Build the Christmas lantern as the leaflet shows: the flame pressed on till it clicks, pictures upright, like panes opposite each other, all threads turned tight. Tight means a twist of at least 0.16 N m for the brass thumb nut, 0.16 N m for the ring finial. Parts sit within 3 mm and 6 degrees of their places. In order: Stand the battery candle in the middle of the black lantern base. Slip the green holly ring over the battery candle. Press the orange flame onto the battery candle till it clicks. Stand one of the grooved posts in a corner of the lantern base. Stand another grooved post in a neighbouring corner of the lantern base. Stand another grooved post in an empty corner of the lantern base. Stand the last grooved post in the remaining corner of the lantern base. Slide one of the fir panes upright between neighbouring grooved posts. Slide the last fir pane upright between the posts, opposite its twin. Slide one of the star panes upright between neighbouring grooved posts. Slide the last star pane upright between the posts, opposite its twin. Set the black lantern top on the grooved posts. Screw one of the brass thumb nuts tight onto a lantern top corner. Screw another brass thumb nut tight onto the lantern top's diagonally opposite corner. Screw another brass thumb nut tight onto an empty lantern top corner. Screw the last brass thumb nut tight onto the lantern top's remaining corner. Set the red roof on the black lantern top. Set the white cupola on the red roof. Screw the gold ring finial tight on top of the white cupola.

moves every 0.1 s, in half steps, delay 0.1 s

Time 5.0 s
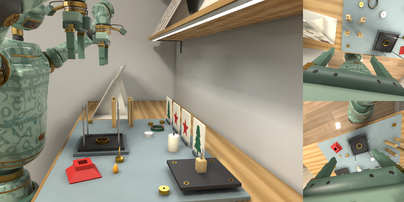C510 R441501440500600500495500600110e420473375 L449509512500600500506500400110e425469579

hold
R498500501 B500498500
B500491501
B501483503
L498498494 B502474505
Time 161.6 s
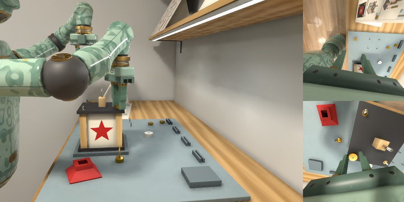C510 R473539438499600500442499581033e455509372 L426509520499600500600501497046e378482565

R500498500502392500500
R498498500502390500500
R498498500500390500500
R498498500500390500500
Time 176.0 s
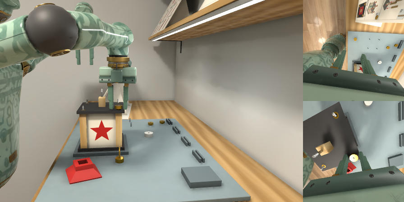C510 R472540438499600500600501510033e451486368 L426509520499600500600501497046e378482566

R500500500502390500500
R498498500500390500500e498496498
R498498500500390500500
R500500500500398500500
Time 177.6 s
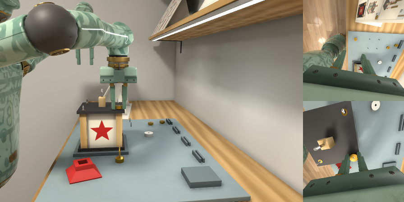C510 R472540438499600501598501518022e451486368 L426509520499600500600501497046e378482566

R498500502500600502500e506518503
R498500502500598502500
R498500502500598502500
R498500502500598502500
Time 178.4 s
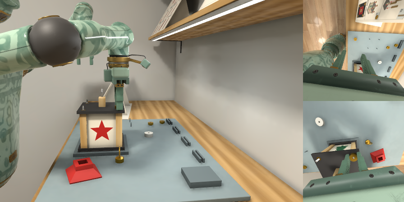C510 R473540438499600500517500401022e452492368 L426509520499600500600501497046e378482566

R498500502500598502500e506526503
R498500502500596502500
R497500504500576500500
R497500504500556500500
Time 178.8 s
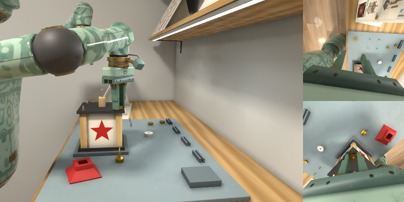C510 R473540437499600500449500414022e453496368 L426509520499600500600501497046e378482566

R497500504500548500500
R498500502500546500500
R500500502500546500500
R500500502500544500500
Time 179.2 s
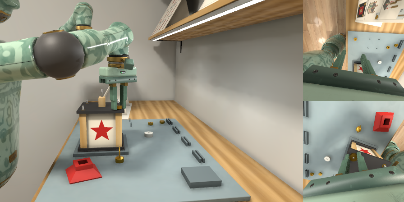C510 R473540437499600500422500437022e454498368 L426509520499600500600501497046e378482565

R500500502500528500500
hold
hold
R500500500500500500500
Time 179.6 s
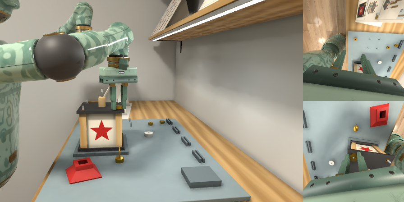C510 R473540437499600500413500450022e454499369 L426509520499600500600501497046e378482566

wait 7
R500500500500500500513
hold
hold
R498498500
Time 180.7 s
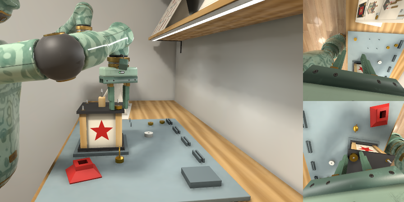C510 R473540437499600500413500450035e454499369 L426509520499600500600501497046e378482566

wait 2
R498498500 L500502500
R500486500500502500500 L500514500
R500474502 L500530500
R496464497500502500500 L502558500500496500500
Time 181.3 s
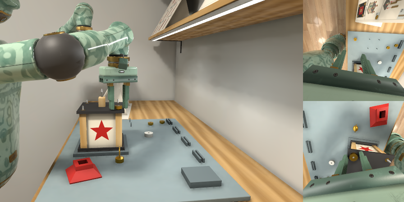C510 R473540437499600500413499450035e454498369 L426510520499600500600501498046e378483566

R494456487500504500500 L504584501500494500500
R489446464500510500500 L506598499500492500500
R480438442500514500500 L506602499500490498500
R475440425500518500500 L506604499500490498500
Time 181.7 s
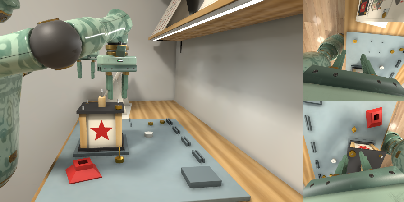C510 R472530434499600500411499454035e452492366 L427527520499600500600501501046e378491568

R470446419500520500500 L506604499498488500500
R466452414500520502500 L507604497498488500500
R465458410500518502500 L505600497500490498500
R463466408498514500500 L503588496500492498500
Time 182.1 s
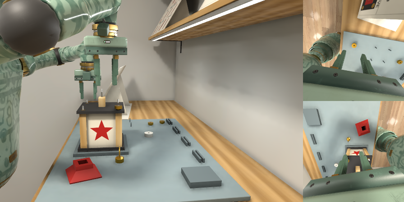C510 R466518417500600500406500467035e447486350 L429550520499600499599501510046e378501570

R461470407498510500500 L503572496
R461474407 L503548496500498500500
R461478405 L502528498500498500500
R459484405 L500512500
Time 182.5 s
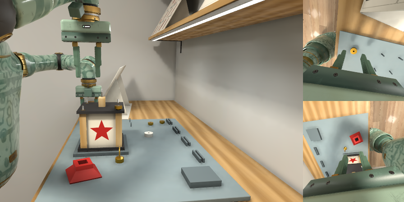C510 R459512400501600500403501474035e437484333 L429566519499600499599501514046e379506570

R459490409 L498504500
R465494422
R473498435
R482502455
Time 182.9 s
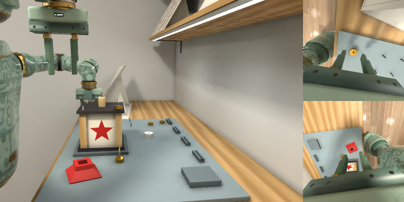C510 R450509378501600500403501475035e424485318 L429568519499600499599501515046e379507570

R488504472
R494502487e485496492
Le500492500
hold
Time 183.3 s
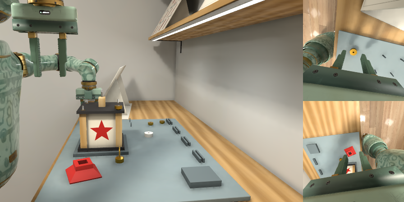C510 R448509371500600499403500474035e418486313 L429568519499600499599501514046e379507570

hold
L500508500
L500516500
L498526500
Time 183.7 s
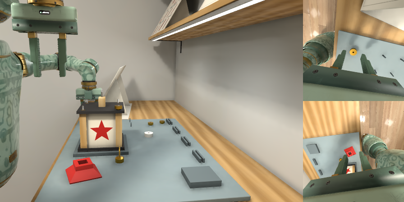C510 R448509371500600499403500474035e418485313 L429569519499600499599501514046e379506570

L498530500500500498500
L500524500
L500516500
hold
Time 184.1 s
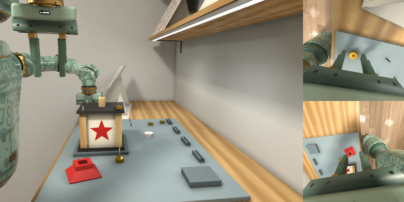C510 R448509371500600499403500474035e418485313 L429574519500600500599501514046e380508570

hold
hold
L498500500500500500460
L498500500500500500460
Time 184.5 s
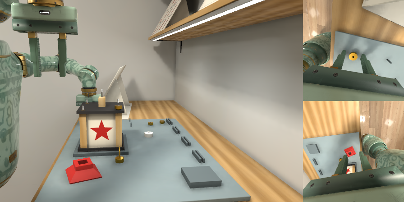C510 R448509371500600499403500474035e418485313 L429576519500600500599500514046e380509570

L500500500500500500460
L500498500500500500490
L500498500500500500490
L498500500500500500490
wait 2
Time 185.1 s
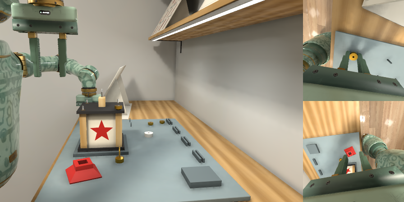C510 R448509371500600499403500474035e418485313 L429576519500600500599501514024e380509570

L500498500
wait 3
L500486500
L498468498500496500500
L500442486500488500500
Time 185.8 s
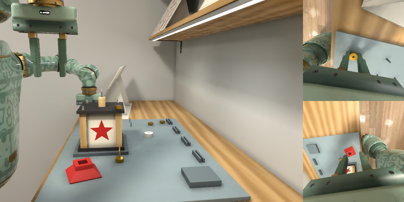C510 R448509371500600499403500474035e418485313 L429574519500600500599500515024e380508570

L502424474500480500500
L506418460500472500500
L508420449500466502500
L510428443500462502500
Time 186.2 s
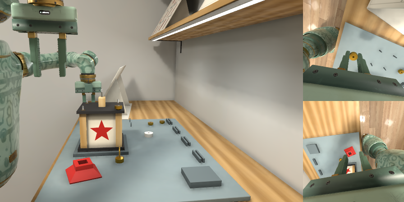C510 R448509371500600499403500474035e418485313 L430558512500600500595500532024e383504569

L511438439500462500500
L509448437500462500500
L512452435500462500500e558466462
L512458433500464500500
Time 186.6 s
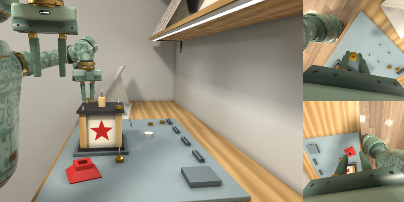C510 R448509371500600499403500474035e418485313 L433545499499600500582500558024e396497562

L512460431498464500500
L514462429498462500500
L515464425498462500500
L518468418500462500500
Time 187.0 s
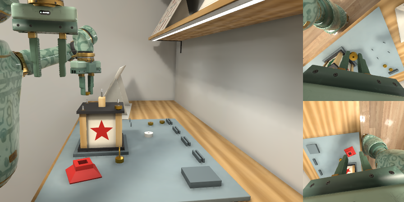C510 R448509371500600499403500474035e418485313 L436536484499600500562500578024e409491552

L521474412500464500500
L520490418500470498500
L516504430498478498500
L513510453498486500500
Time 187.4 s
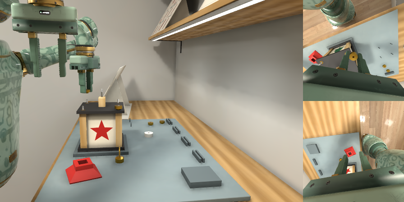C510 R448509371500600499403500474035e418485313 L441532466500600501541499591024e422487536

L508510473498492500500
L504508488
hold
hold
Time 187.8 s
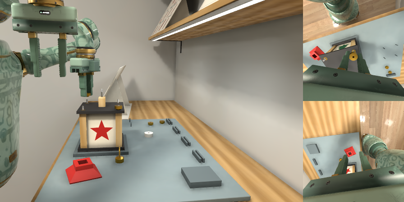C510 R448509371500600499403500474035e418485313 L442534460500600500536500593024e426489530

L498498502
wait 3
L500502500
L498506500
L498510500
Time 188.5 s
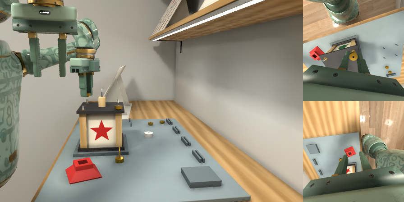C510 R448509371500600499403500474035e418485313 L442534460500600500536500593024e426489530

L498510502
L500508502
L500508500
L498508500
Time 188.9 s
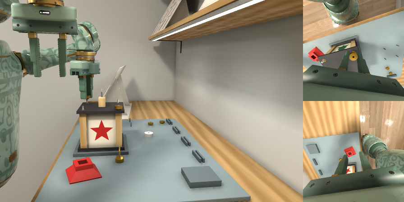C510 R448509371500600499403500474035e418485313 L442537461500600500536500593024e426490530

L498510500
L500508500
L500508500
L498508500
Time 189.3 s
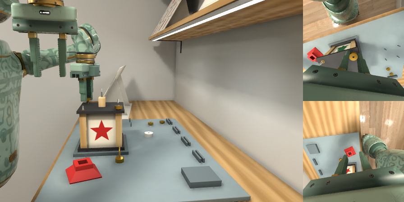C510 R448509371500600499403500474035e418485313 L442539461500600500536500593024e426491531

hold
hold
L500502502500546500500
L500502502500592498500
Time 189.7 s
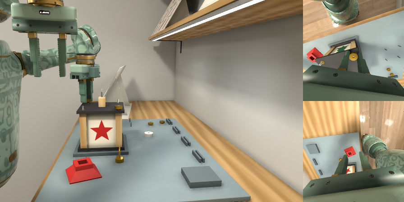C510 R448509371500600499403500474035e418485313 L442539460500600500536500593024e426492531

L500502502500608498500
L500502502502610500500
L500502500502610500500
R500498500 L502502500502610498500
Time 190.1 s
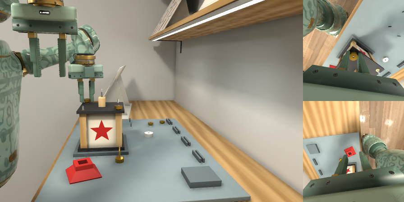C510 R448509371500600499403500474035e418485313 L442539461500600500590500544024e425488531

L500502500502610498500
L500502500502610498500
L500502500500610500500
L500502500500610500500
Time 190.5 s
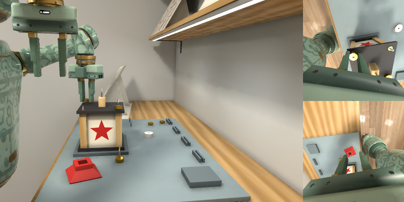C510 R448509371500600499403500474035e418485313 L442540461500600500594500465024e424484530

L500502500500610498500e499494496
L500502500500610498500
L500502498502610500500
L500502498502610500500
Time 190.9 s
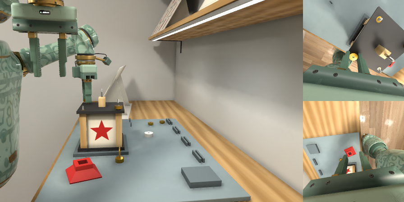C510 R448509371500600499403500474035e418485313 L443540461500600500538500407024e423482530

L500502500500610498500
L498502500500602498500
L498502500502564500500
L500502500502524500500
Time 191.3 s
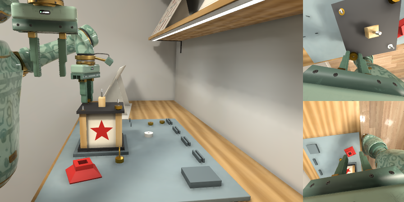C510 R448509371500600499403500474035e418485313 L443540460500600500460500408024e422480530

hold
hold
L500502500500492500510
L500502500500476500500
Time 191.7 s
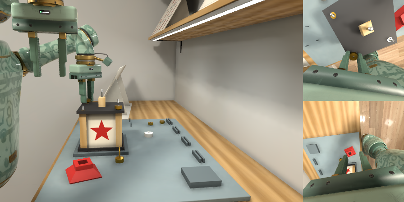C510 R448509371500600499403500474035e418485313 L443540460500600500451500413024e422479530

L500502500500440500500
L498500500500408500500
L498498502500394500500
L500498502500390500500
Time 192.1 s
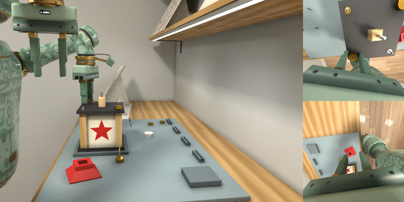C510 R448509371500600499403500474035e418485313 L443540460500600500491500400034e423481530

L500498500500388500500
L500498500500390500500
L498500500500390500500e506516503
L498500502498390500500
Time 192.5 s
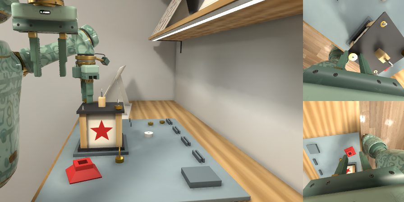C510 R448509371500600499403500474035e418485313 L443540460500600500567501426034e423483530

L498498502498390500500
L498498502500390500500
L498498500500392500500
L498500500500390500500e508524499
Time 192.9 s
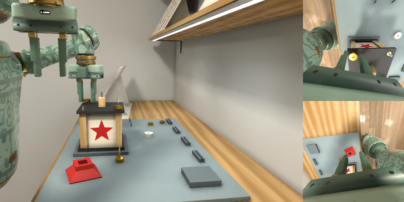C510 R448509371500600499403500474035e418485313 L443540461500600500600500500034e424486531

L500500500500390500500
L500500500500390500500
L498500500500390500500
L496498499500390500500
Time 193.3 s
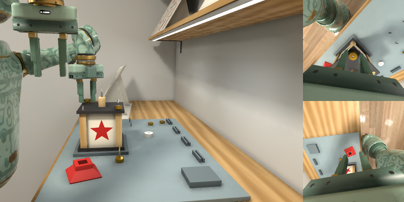C510 R448509371500600499403500474035e418485313 L443540461500600500568500574034e426490531

L498498500500392500500
L498500500500392500500
L498500500500390500500
L500498500500390500500
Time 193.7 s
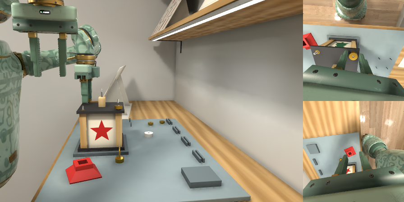C510 R448509371500600499403500474035e418485313 L442539460500600500502500600034e427494530

L500498500500390500500
L498500500500390500500
L498500498500392500500e509534493
L498500498500390500500
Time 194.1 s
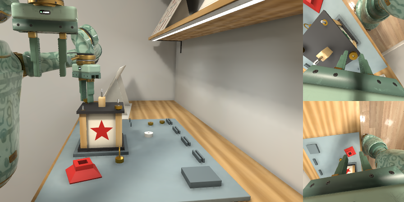C510 R448509371500600499403500474035e418485313 L442539460500600500421500561034e428499530

L500500500500390500500
L500498500500392500500
L498498500500390500500
L498500500500398500500
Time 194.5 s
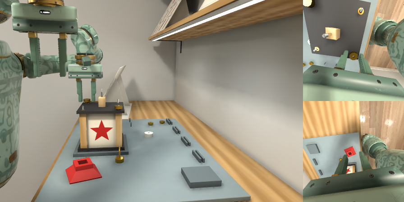C510 R448509371500600499403500474035e418485313 L442539460500600500401500483034e430505528

L500500500500438500500
L500498500500478500466
L498500500500506500500
L498500500500526500500
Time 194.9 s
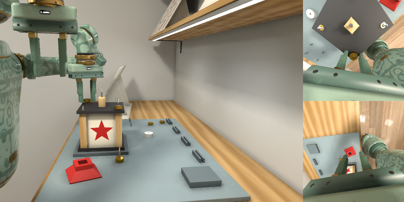C510 R448509371500600499403500474035e418485313 L443539460500600501421501438025e431508527

L498500502500560500500
L498500502500592500500
L498500502500608500500
L498500502500612500500
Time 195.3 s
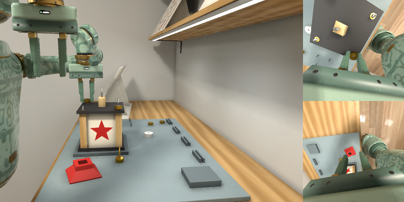C510 R448509371500600499403500474035e418485313 L442539460500600500403500476022e430505528

L498500502502612500500
L498500502502612498500e495480503
L500500502500612498500
L500500502502612500500
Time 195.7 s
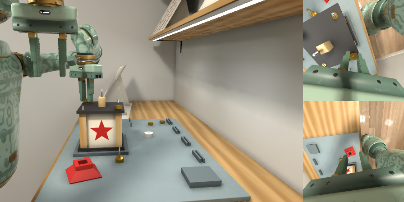C510 R448509371500600499403500474035e418485313 L442539460500600500412500547022e429500529

L500500502502610498500
L500500502500610498500
L500500502502610498500
L500500502502610498500
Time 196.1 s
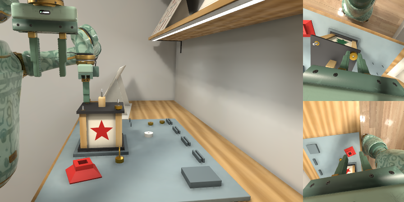C510 R448509371500600499403500474035e418485313 L442539460500600500486500599022e427495530

L502500502500610500500
L502500502502612500500
L502500502502612498500
L502500500500610498500
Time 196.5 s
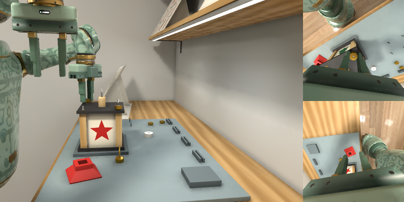C510 R448509371500600499403500474035e418485313 L442539460500600500555500583022e426489531

L502500500500610498500
L500500500500610498500
L500500500500612498500
L500500500500610498500
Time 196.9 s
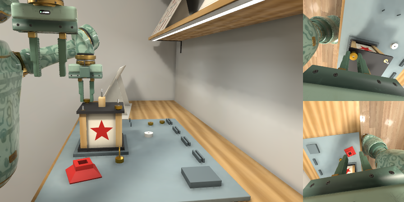C510 R448509371500600499403500474035e418485313 L442539461500600500600500504022e424486531

L500500500500612498500
L500500498500612498500
L500500498500610498500
L500502500500610498500
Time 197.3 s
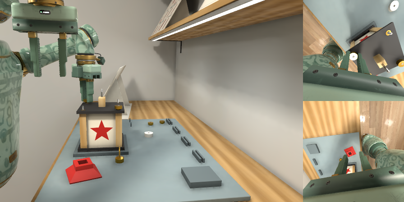C510 R448509371500600499403500474035e418485313 L443539461500600500570500429022e423482530

L498502500500610498500
L498502500500610500500
L498502500502610500500
L498502500502604500500
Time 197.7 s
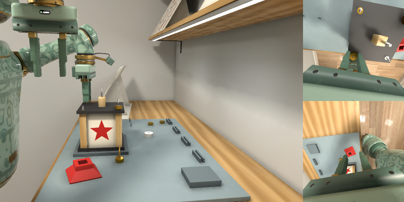C510 R448509371500600499403500474035e418485313 L443539460500600500495500400022e422480530

L498502500502566500500
hold
hold
hold
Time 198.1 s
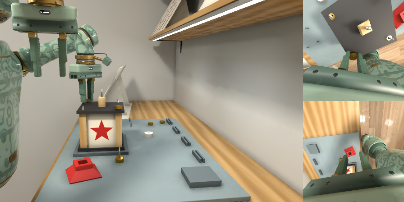C510 R448509371500600499403500474035e418485313 L443539460500600500447500415022e422479530

L500500500500500500500
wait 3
L498500500500488500511
L498500500500474500500
L500500500500440500500
